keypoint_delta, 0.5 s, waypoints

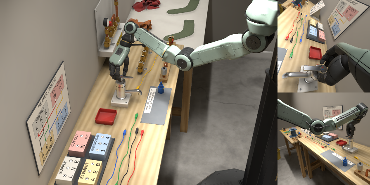R -111 1294 1820, 0 100 0, -63 0 -77, 32, tips 20 30 148, 31 80 150, 8 80 150, -13 48 80. Base. Camera 1471, -1 61 79, 100 1 0

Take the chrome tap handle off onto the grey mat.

R500500500488500486512500514t501515497i499488498m500492498r500500499
